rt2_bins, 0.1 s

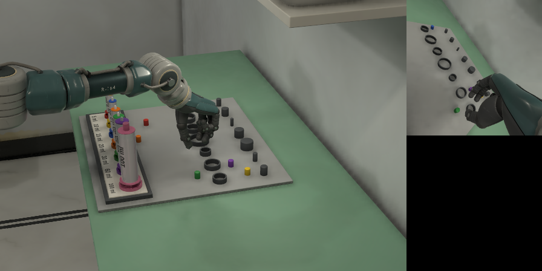R 616 -182 108, 1 2 -100, 75 66 2, 23, tips 15 27 125, 24 66 126, 6 66 125, -10 40 66, -21 39 60. Camera 590 -1510 805, 3 89 -46, 100 -4 -2

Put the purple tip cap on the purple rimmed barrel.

0 141 136 119 127 129 129 193 128 128 128 128 128 128 128 128 128 128 128 128 128 128 128
